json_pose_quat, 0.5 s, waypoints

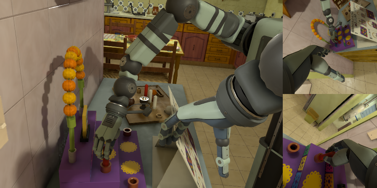R 585 -107 150, 8 -1 -100, 71 71 5, 9, tips 13 30 103, 18 51 105, 3 53 104, -10 48 102. L 545 205 378, 0 -1 -100, -28 96 -1, 81, tips 13 10 103, 18 -89 104, 3 -89 105, -11 -90 102. Base. Camera 770 446 614, -41 -81 -41, -91 41 8
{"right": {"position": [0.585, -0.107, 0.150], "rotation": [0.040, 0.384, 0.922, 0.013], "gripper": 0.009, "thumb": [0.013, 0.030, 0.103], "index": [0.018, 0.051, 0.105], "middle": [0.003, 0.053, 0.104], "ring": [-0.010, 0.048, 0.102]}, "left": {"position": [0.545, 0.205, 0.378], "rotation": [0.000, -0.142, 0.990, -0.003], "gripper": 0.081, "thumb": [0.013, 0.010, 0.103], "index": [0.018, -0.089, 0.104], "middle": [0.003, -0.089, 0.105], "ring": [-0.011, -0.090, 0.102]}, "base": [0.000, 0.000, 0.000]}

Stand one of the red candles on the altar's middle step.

{"right": {"position": [0.583, -0.110, 0.136], "rotation": [0.035, 0.384, 0.922, 0.009], "gripper": 0.000, "thumb": [0.016, 0.054, 0.091], "index": [0.017, 0.037, 0.099], "middle": [0.004, 0.045, 0.101]}, "left": {"position": [0.546, 0.205, 0.377]}}
